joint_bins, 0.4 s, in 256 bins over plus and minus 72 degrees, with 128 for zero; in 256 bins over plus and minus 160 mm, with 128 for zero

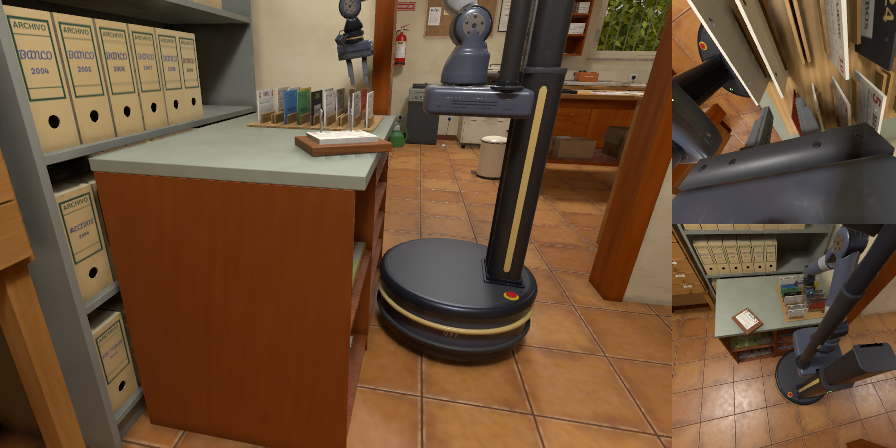R joints -10 32 104 -8 53 -75, 401 38 926, -14 -13 -98, 99 0 -14, 35. Torso joints 533. Base. Camera 74 1410 968, 26 -89 -38, -96 -29 1

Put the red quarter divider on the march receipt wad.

148 124 139 112 107 116 82 128 128 128 128
